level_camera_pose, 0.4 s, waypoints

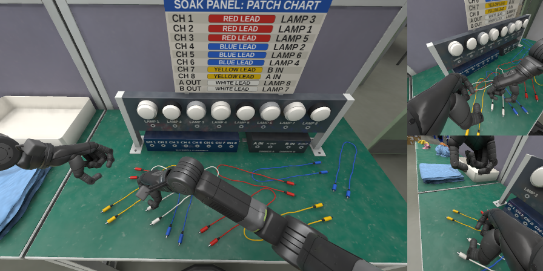R -177 571 252, -30 91 -27, -66 1 76, 13, tips 17 27 106, 18 66 107, 6 43 74, -10 40 66, -21 39 60. L -271 458 279, 46 86 -21, -32 -7 -95, 13, tips 17 -27 106, 18 -66 108, 6 -43 75, -10 -40 66, -22 -39 60. Base. Head 0 47. Camera 1484, 0 73 68, 100 0 0
R456643313470591473434501576013t500500500i500500500m500500500r500500500l500500500 L432615320546586479468493405013t500500500i500500500m500500500r500500500l500500500 B500500500 E500500

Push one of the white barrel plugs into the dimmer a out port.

R456643312470592473434501576013 L433614319546586479468494405013l501500500 B522504494
